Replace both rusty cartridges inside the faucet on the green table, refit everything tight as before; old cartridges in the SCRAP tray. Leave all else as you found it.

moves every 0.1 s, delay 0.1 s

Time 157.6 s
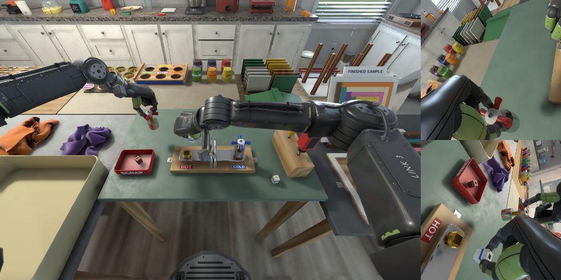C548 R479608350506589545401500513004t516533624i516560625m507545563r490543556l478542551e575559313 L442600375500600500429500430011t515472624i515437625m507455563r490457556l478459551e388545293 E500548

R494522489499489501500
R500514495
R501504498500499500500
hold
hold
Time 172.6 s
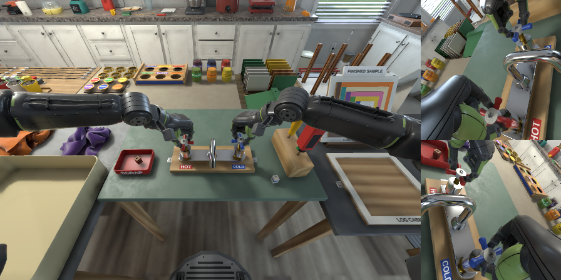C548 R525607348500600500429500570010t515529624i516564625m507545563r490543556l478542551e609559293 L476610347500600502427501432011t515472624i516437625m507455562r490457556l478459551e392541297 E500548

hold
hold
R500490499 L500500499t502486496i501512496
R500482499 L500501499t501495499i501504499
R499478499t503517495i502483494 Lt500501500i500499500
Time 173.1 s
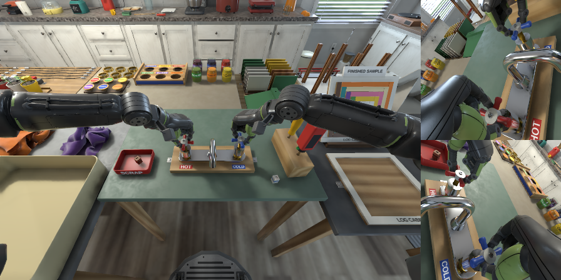C548 R525604348500600500429499570010t515529624i516564625m507545563r490543556l478542551e609559293 L476610347500600502427501432011t516472624i515436625m507455562r490457556l478459551e392541297 E500548

R500479501 Lt500503500i501497500
R506482510 Lt500505500i500495500
R513486521 L500498499t500507500i500493500m500501505r500502504l501501504
R517493529 L501489498t500504500m500501506r500501504l500501503
R519497534 L502479498m500500506r500502507l501502506
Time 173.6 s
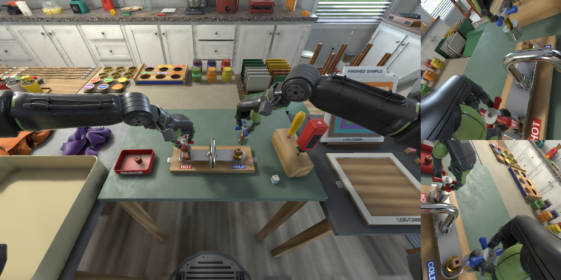C548 R529596354500600500429500570010t516529624i516564625m507545563r490543556l478542551e608555294 L476610347500600502427501431020t515478624i515430625m507456565r490458558l478459553e392541297 E500548

R521500536 L510473499500506500500m499500506l500501503
R521502535e490501509 L520473499500513500500m499500506r500500504l500500503
R521503536e488502510 L535474499500517500500r500500502l500500502
R520503535e486502511 L547477499500519500500r500500502
R518504531 L554482499500521500500m500500501r500500502
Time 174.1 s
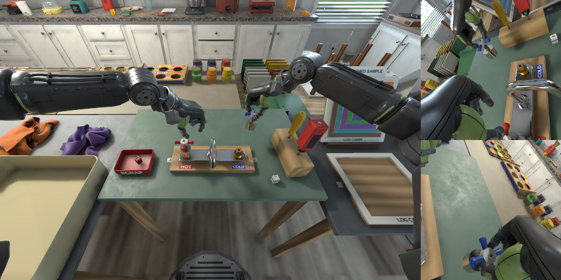C548 R540597375500600500429500570010t516529624i516564625m507545563r490543556l478542551e604556298 L488596347500600502415501448022t515479624i516427625m506456573r490459564l478460558e398536300 E500548

R515503525 L555488498500521500500r500500502l501500501
R508501513 L555497498500521500500l501500501e548510523
L553506498500520500500e552514521
R499497498501499499500 L545519498500519500500
L536531498500517500500
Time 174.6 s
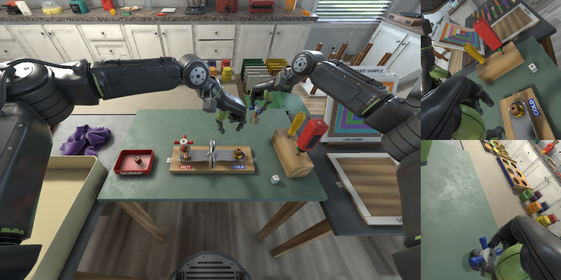C548 R545599384500600500429500570010t516529624i516564625m507545563r490543556l478542551e598557301 L518595346500600500401500485022t515479624i516427625m506457574r490459566l479461559e422539312 E500548

R499498499500500500500 L521534499500512499500
L508528499500507499500
L501515499
Rt501518494
L498499498501500500500
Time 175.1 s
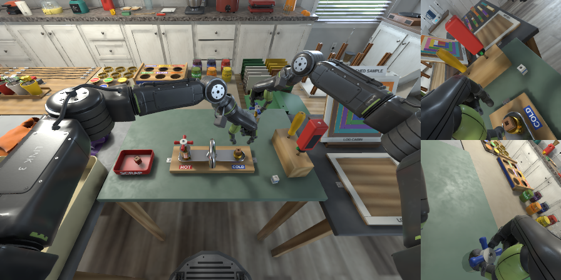C548 R545599384500600500428500570010t516529624i516564625m507545563r490543556l478542551e598557301 L526609346500600500400500501022t515479624i516427625m506457574r490459566l479461559e435553315 E500548

hold
R499499499 L499499499
hold
hold
L497508499
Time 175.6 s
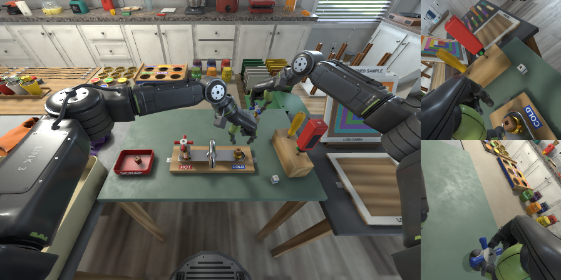C548 R545599384500600500428500570010t515529624i516564625m507545563r490543556l478542551e598557301 L526609346500600500400500501022t515479624i516427625m506457574r490459566l479461559e435553315 E500548

L496517499500501500500e501509500
L496520499
L497518499
L498518499
L499516499
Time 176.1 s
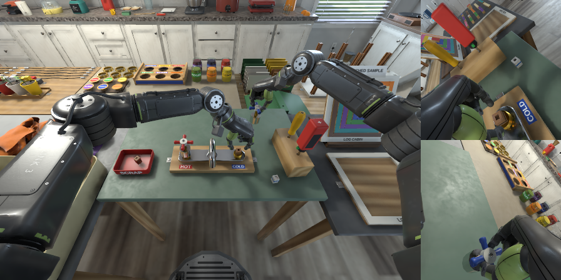C548 R545599384500600500428500570010t515529624i516564625m507545563r490543556l478542551e598557301 L525618346500600500400500502022t515479624i516427625m506457574r490459566l479461559e434556315 E500548

L499509499
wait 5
L499498499
hold
L499498498
hold
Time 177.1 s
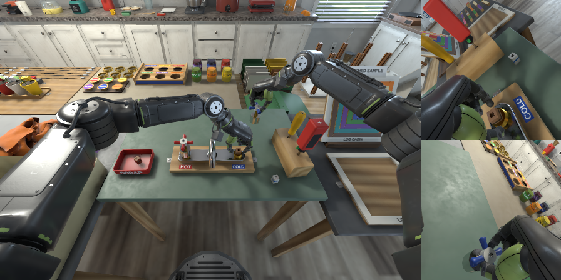C548 R545599384500600500428500570010t515529624i516564625m507545563r490543556l478542551e598557301 L525621346500600500400500502022t515479624i516427625m506457574r490459566l479461559e435559315 E500548

hold
Lt500496500i500504500
L499498499500499500500
Lt500496500i500504500
Lt499497500i499504500
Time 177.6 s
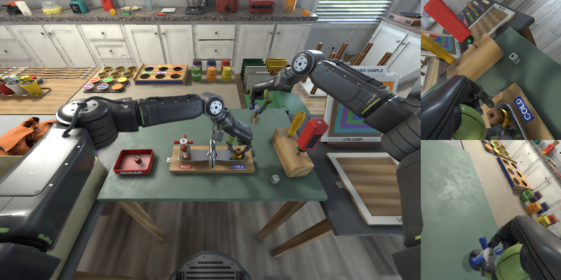C548 R545599384500600500428500570010t515529624i516564625m507545563r490543556l478542551e598557301 L525621346500600500400500501017t515476624i516430625m506457574r490459566l479461559e435559315 E500548

Lt499497500i499504500
Lt500497500i500505500
Lt500497500i500505500
Lt500497500i500505500
Lt500497500i500505500
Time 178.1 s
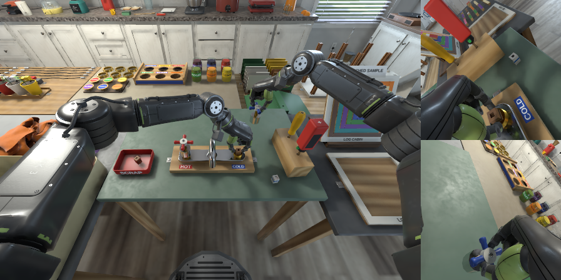C548 R545599384500600500428500570010t515529624i516564625m507545563r490543556l478542551e598557301 L525621346500600500400500501010t515471624i515436626m506457574r490459566l479461559e435559315 E500548

Lt500499500i500504499
Lt501489497i502513496m500500498r500500498l500500499
Lt502478492i504524490m500500497r500500497l500500497
Lt503470487i506531484m500500497
Lt503472488m500500497r500500497l501499497
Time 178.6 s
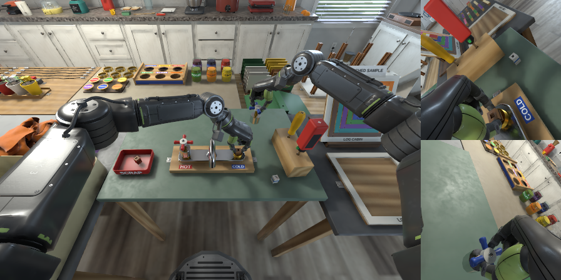C548 R545599384500600500428500570010t515529624i516564625m507545563r490543556l478542551e597557301 L525621346500600500400500501004t515467623i515439625m506456572r490459564l478461557e435559315 E500548

Lt503471487i506532484m500500497r500500497l501499498
L498497498m500500497l501499498
L498495498m500500497r500500497l500500498
L499494498m500500497l500500498
L499493498
L499493498t504472487m500500497r500499497l500499498
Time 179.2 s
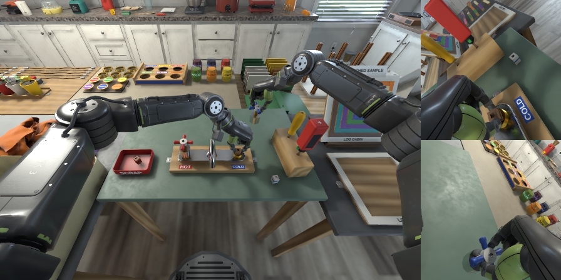C548 R545599384500600500428500570010t515529624i516564625m507545563r490543556l478542551e598557301 L525621346500600500400500501004t515466623i516439625m506456567r490459560l479460553e434559315 E500548

L499493499
hold
Lm500499498r500499499l500499499
hold
L499491499
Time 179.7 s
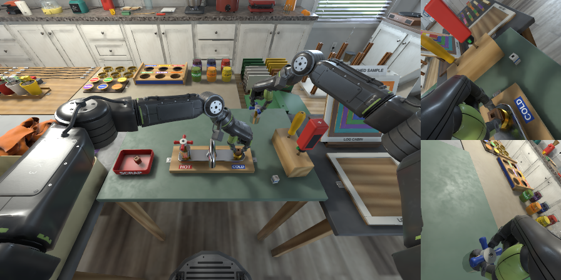C548 R545599383500600500428500570010t515529624i516564625m507545563r490543556l478542551e598557301 L525621345500600500400500501004t515466623i517439625m506455563r490458557l478458551e434559315 E500548

L499490499
L499490499
hold
hold
hold
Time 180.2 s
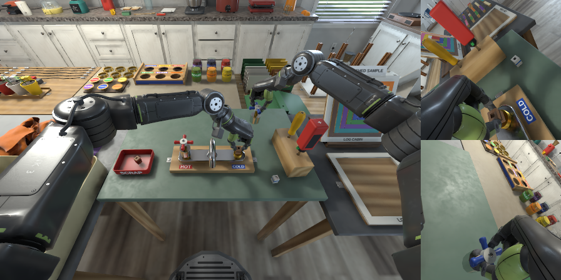C548 R545599384500600500428500570010t515529624i516564625m507545563r490543556l478542551e598557301 L525618346500600500400500501004t515467623i517440625m506455563r490458556l478458551e434558315 E500548

hold
R499498499
L499500498
hold
hold
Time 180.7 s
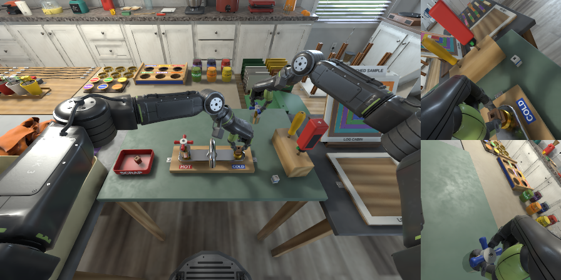C548 R545599384500600500428500570010t515529624i516564625m507545563r490543556l478542551e598557301 L525619346500600500400500501004t515467623i517440625m506455563r490458556l478458551e434558315 E500548

L499499499
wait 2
Lt504477491i504526488r499499499
L499498498t504481493i503522491
L499492498t503484495i502519493
L499485499t502486496i502517494e502490501
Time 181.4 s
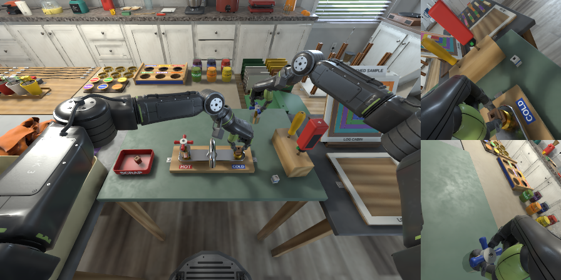C548 R545599384500600500428500570010t515529624i516564625m507545563r490543556l478542551e598557301 L525618346500600500400500501005t517467623i517440625m506455563r490457556l478458551e434558315 E500548

L498476499500499500500t501487496i502515494
L496467499500498500500t501488496i502513495
L490457498500496500500t501488497i502512496
L482450498500494500500t501489497e483472496
L469452498500492500500i502511497e472472492
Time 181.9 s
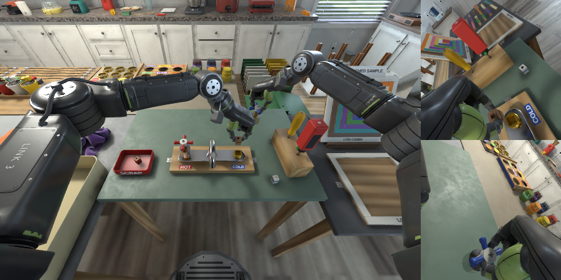C548 R545599384500600500428500570010t515529624i516564625m507545563r490543556l478542551e598557301 L522602346500600500400500497006t517468624i516440625m506455563r489457556l478458551e431549315 E500548

L457461498500491500500e461478487
L448475499500490499500t500490497e455485483
L443488499499489500500e454491480
L441499498499489500500i501511496e454499477
L442505498500489500500e456505475
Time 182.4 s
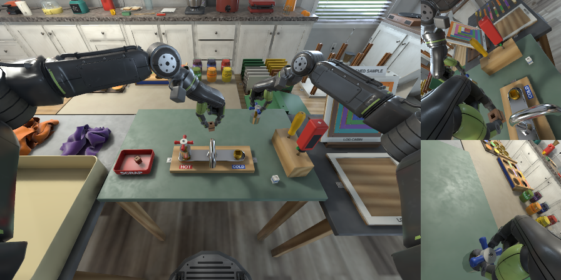C548 R545599384500600500428500570010t515529624i516564625m507545563r490543556l478542551e598557301 L497587346500600500403500477006t516468624i516440625m506455563r489457556l478458551e409538307 E500548

L441512498500490501500e457509472
L442515498500490501500e463510472
L444519498499490500500e466514471
L445521498499491500500e470515471
L446522499500491501500e474514471
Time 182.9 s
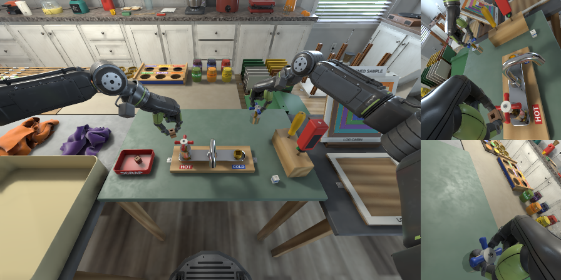C548 R545599384500600500428500570010t515529624i516564625m507545563r490543556l478542551e598558302 L465596346500600500409500459006t516468624i516440625m506455563r489457556l478458551e386543291 E500548

L447524499500490501500e477511470
L448526498500490500500
L448526498500490500500
L449527498500490501500
L453527499500490501500
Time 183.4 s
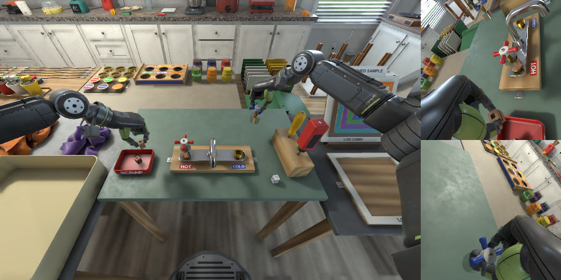C548 R545599384500600500428500570010t515529624i516564625m507545563r490543556l478542551e598557302 L436610346500600500418500442006t516468624i516440625m506455563r489457556l478458551e373550274 E500548

L461523499500490501500
L472517499500490500500
L486508498501494500500
L496501499
L501499499500500501500
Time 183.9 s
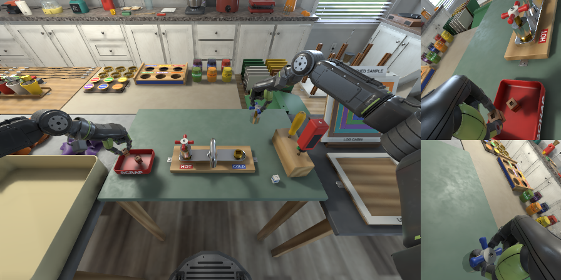C548 R545599384500600500428500570010t515529624i516564625m507545563r490543556l478542551e598557302 L420620346500600500428500430006t516468624i516440625m506455563r489457556l478458551e369554264 E500548

hold
hold
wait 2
L501498499
L502497499
hold
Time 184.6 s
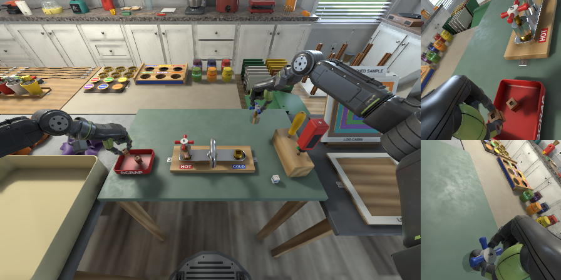C548 R545599384500600500428500570010t515529624i516564625m507545563r490543556l478542551e598557302 L420620346500600500428500431006t516468624i516440625m506455563r489457556l478458551e369554265 E500548

hold
hold
L501508499t499490497i502510497e501499504
L500517499e502501505
L500519499500499499500
L501518498
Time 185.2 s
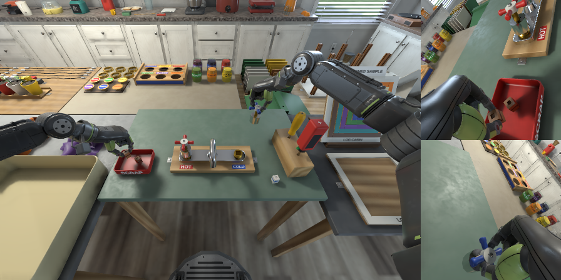C548 R545599384500600500428500570010t515529624i516564625m507545563r490543556l478542551e598557302 L420623346500600500428500431006t515468624i516440625m506455563r489457556l478458551e369554266 E500548

L501513499501500500500
L500508499
L500503499
hold
L501499499
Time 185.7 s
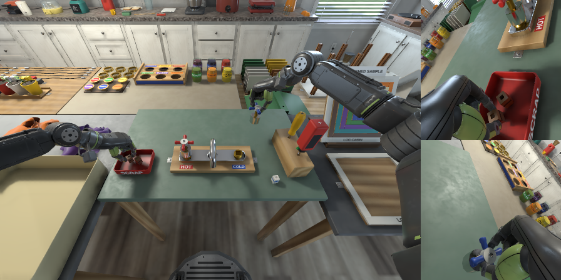C548 R545599384500600500428500570010t515529624i516564625m507545563r490543556l478542551e598557302 L420630346501600500428501430006t514468624i516440625m506455563r489457556l478458551e370556267 E500548

Lt502490497
Lt502493498i501508498
Lt500497499i500503499
Lt499501500i500499500
Lt499503500i500497500
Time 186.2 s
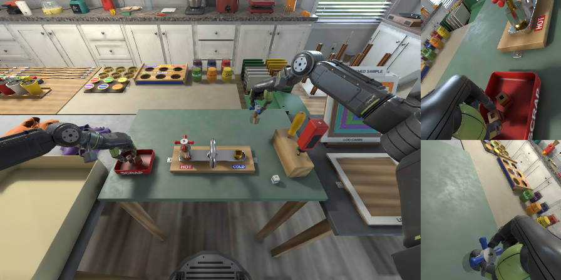C548 R545599384500600500428500570010t515529624i516564625m507545563r490543556l478542551e598557302 L421630346501600500428501430007t515469624i516439626m506455563r489457556l478458551e370556267 E500548

Lt500505500i500495500
Lt500510500i499490499m500501505r500502504l501502503
Lt501507501i499492500m500501504r500501504l500501503
Lm500500506r500502507l501502506
Lm500500506l500501503
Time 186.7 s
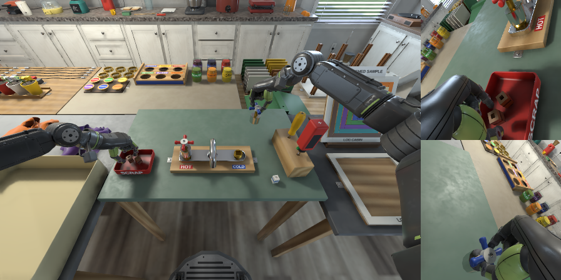C548 R545599384500600500428500570010t515529624i516564625m507545563r490543556l478542551e598557302 L421630346501600500428501430020t515478624i515429625m506456566r490459559l478459553e370556267 E500548

Lm500500506r500500504l501502503
L500497499m500500502r500500502l501501503
L501488499m500500502r500500502
L502478499m500500502
L504472498r500500501
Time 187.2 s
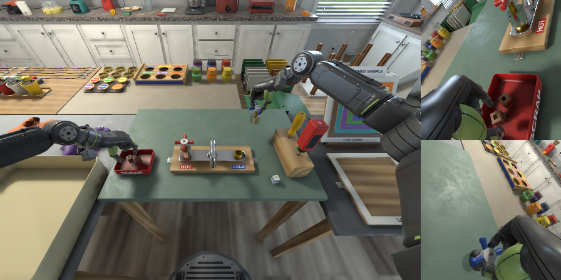C548 R545599384500600500428500570010t515529624i516564625m507545563r490543556l478542551e598557302 L421627346501600500428501430021t515478625i515428626m506456572r490459565l479461559e370556266 E500548

L509469497500499500500r500500501l500500501
L523467496500497500500
L538467494499496500500e505488511
Rt501517495i503482494 L547469492499496500500e508486518
L552471491500496500500e510485521
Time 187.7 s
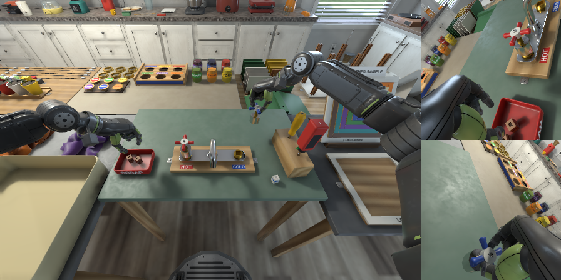C548 R545599384500600500428500570010t515529624i516564625m507545563r490543556l478542551e598557302 L433611344500600500432500427021t515478625i515428626m506456574r490459566l479461560e370551266 E500548

L553475491500497500500e514489527
L554477490500497500500e518489531
L556480490500496500500e522485534
L556482490500496500500e527484536
L556483490500496499500e532486537
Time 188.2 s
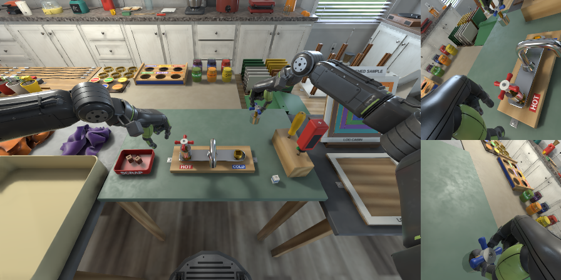C548 R545599384500600500428500570010t515529624i517564625m507545563r490543556l478542551e598557302 L462598339499600500437500423021t515478625i515428626m506456574r490459566l479461560e378543281 E500548

L557484490500497499500e537485537
L557487490499497499500e542485536
L556488490500496500500e547486534
L557490489500496500500e551487531
L558492489500497499500e555489527
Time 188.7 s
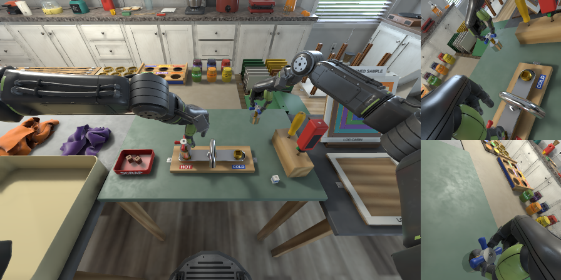C548 R545599384500600500428500570010t515529624i517564625m507545563r490543556l478542551e598557302 L493591334499600500442500419021t515478625i515428626m506456574r490459566l479461560e400535300 E500548

L557495489500496500500e557492523
L557497489500496500500e559493518
Rt503517495i501483494 L557500489500497499500
L556503489501497499500
L554509490501496500500
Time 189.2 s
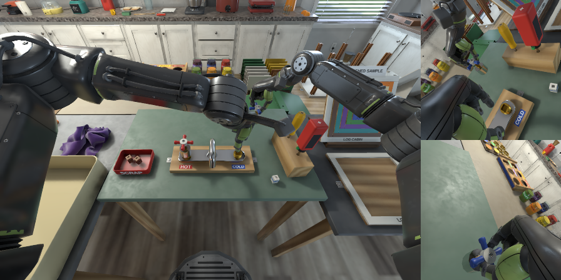C548 R545599384500600500428500570010t515529624i516564625m507545563r490543556l478542551e598557302 L525590328500600499448499415021t515478625i515428626m506456574r490459566l479461560e431530312 E500548

L553515490500496500500e558523504
L551523490500497500500e552547504
L545529491500497500500e548553499
Re498502501 L535539492500497499500e538553494
L523544494501497499500e527552492
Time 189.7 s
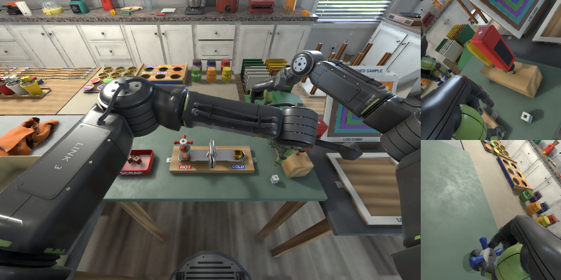C548 R545599384500600500428500570010t516529624i515564625m507545563r490543556l478542551e597557302 L553602323499600499454499411021t515478625i515428626m506456574r490459566l479461560e462546313 E500548

Re499499500 L512540496e515547492
L505531498501499500500e508540492
L501516499e503522495
Le501508498
hold
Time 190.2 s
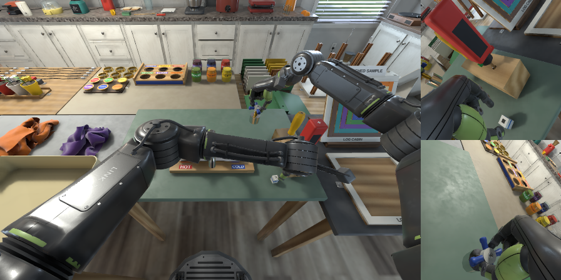C548 R545599384500600500428500570010t516529624i515564625m507545563r490543556l478542551e597557302 L558619322500600500456500410021t515478625i515428626m506456574r490459566l479461560e470568310 E500548

hold
L499499499
hold
Rt501518495 L497499499
hold
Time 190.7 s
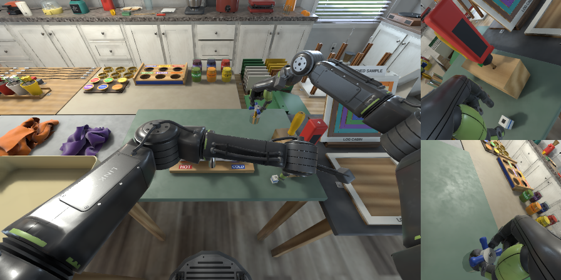C548 R545599384500600500428500570010t516529624i515564625m507545563r490543556l478542551e597557302 L558619322500600500456500410021t515478625i515428626m506456574r490459566l479461560e470568309 E500548

hold
L499499499
hold
L499499499500499499500
L498501499500493497500
L496503499499487495500
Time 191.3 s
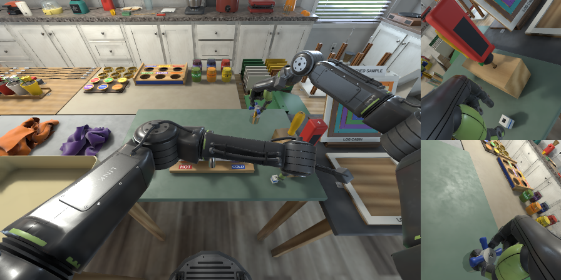C548 R545599384500600500428500570010t516529624i515564625m507545563r490543556l478542551e597557302 L558619322501600500458500409021t515478625i515428626m506456574r490459566l479461560e470569310 E500548

L495505498499480492500
L494507498499474489500
Rt500518494 L494508498499472489500
L495508499499473490500e506516492
L497510499499481493500e506510494
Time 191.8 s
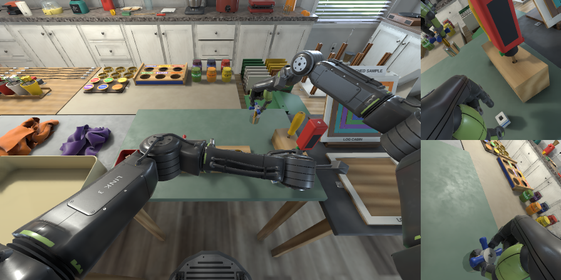C548 R545599384500600500428500570010t515529624i515564625m507545563r490543556l478542551e597557302 L556623322518598501501501400021t515478625i515428626m506456574r490459566l479461560e470577307 E500548

L498513499500489496500
L501515499500495498500
L503515499e504512493
L501509499e502511494
Le500504498
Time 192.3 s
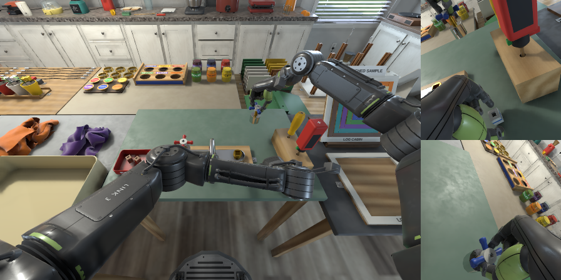C548 R545599384500600500428500570010t514529624i515564625m507545563r490543556l478542551e597557302 L557631322524597503516499401021t515478625i515428626m506456574r490459566l479461560e473583304 E500548

hold
L499499499
Lt500493500i500506500
L500498500500501500500
L500498501501502500500t500493500i500506500
Lt500494500i500506500
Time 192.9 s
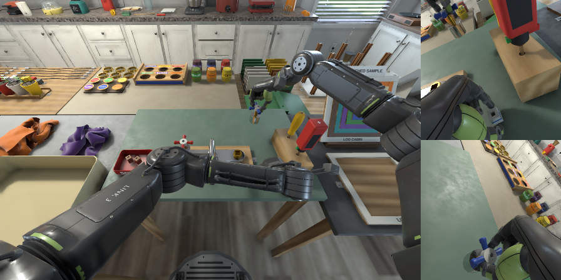C548 R545599384500600500428500570010t514529624i515564625m507545563r490543556l478542551e597557302 L557631323524597503515500401014t515474625i515432626m506456574r490459566l479461560e472584303 E500548

Lt500495500i500506500
Lt500494500i501506500
Li500502500
Lt501489496i502511496m500500499r500500499l500499499
Lt502479491i503521491m500500497r500500497l501500497
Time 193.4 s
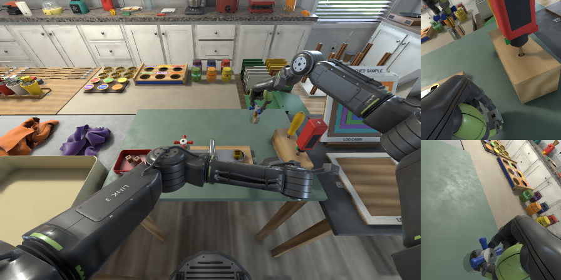C548 R545599384500600500428500570010t514529624i515564625m507545563r490543556l478542551e597557302 L557631323524597504514501401006t515468625i516438626m506456574r490459566l479461560e472584304 E500548

Rt503517494 Lt503472487i505529487
Lt503472488i505527488m500500497r500500497l501499497
Lm500500497r500500497l501499497
Lm500500497
Lm500500497r500500497l500500498
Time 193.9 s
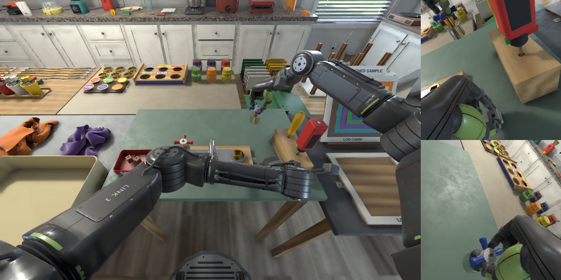C548 R545599384500600500428500570010t515529624i515564625m507545563r490543556l478542551e597557302 L557631323524597504514501401004t515466624i516439625m506456570r490459562l479460556e472584304 E500548

hold
L499497499500501499500m500500497r500499497l500500498
L498491500500504499500
L496484502500509500500
L490481507500519500500m500500497r500499498l500499499
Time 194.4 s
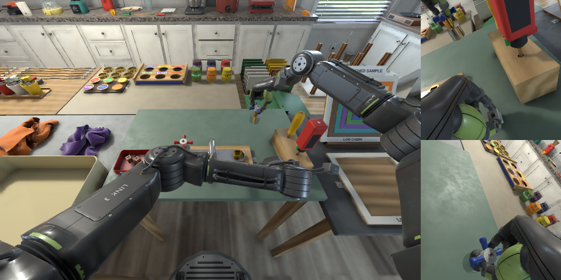C548 R545599384500600500428500570010t515529624i515564625m507545563r490543556l478542551e597557302 L557629323525597503511500401004t515466624i516439625m507456566r490459558l479460553e471583304 E500548

L483481512500529500500
L477481516499534500500e450482518
L474481519499536499500m500499499r500499499l500499499e449481514
L473482519500536499500e452482509
L473484519500536499500e459483505
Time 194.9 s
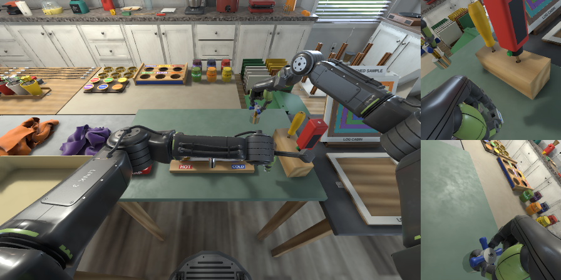C548 R545599384500600500428500570010t515529624i515564625m507545563r490543556l478542551e597557302 L548620330522597490459500409004t515466624i516439625m507456563r490458557l478459552e449575313 E500548

L474487518500534499500e471481504
L476487518500531499500e480484502
L477489517500530499500e489494500
L477492516500531499500
L478495514500532500500
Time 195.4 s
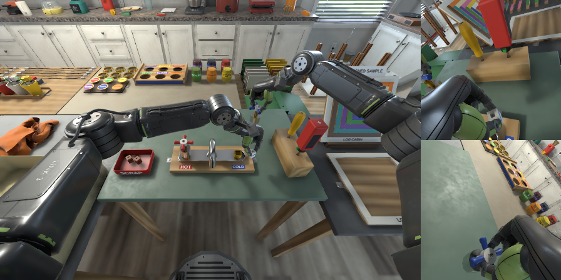C548 R545599384500600500428500570010t515529624i515564625m507545563r490543556l478542551e598557301 L534613340513597479413500450004t515466624i516439625m507455563r490457556l478458551e434567314 E500548

L481498512500533500500
Rt501517495 L486503507501529499500
L492510502501520499500
L496511500500510500500t504473489
L498506499500504500500
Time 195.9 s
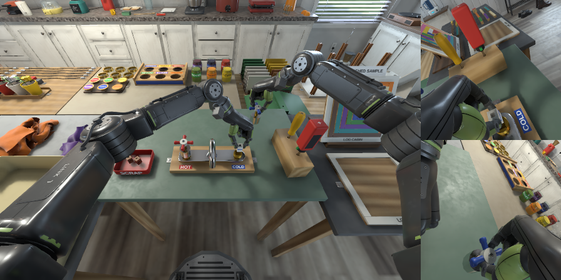C548 R545599384500600500428500570010t515529624i515564625m507545563r490543556l478542551e598557301 L526615346501597475400501500004t515466624i516439625m507455563r490457556l478458551e442570314 E500548

hold
hold
hold
L499501499501498501500
L498505499501496501500
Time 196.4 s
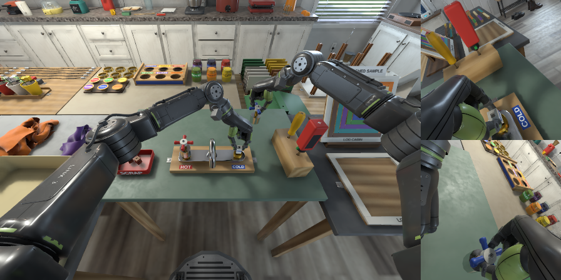C548 R545599384500600500428500570010t515529624i515564625m507545563r490543556l478542551e598557301 L525616346500597475400501504004t515466624i516439625m507455563r490457556l478458551e443571314 E500548

L498508499500495500500
L498507499
L498505499
L499505498
L499505498
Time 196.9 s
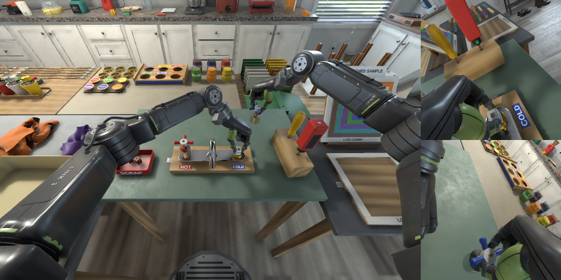C548 R545599384500600500428500570010t515529624i515564625m507545563r490543556l478542551e598557301 L525620346502597476400501498004t516466624i516439625m507455563r490457556l478458551e442573313 E500548

hold
L499505498
L498504499
hold
L498504498
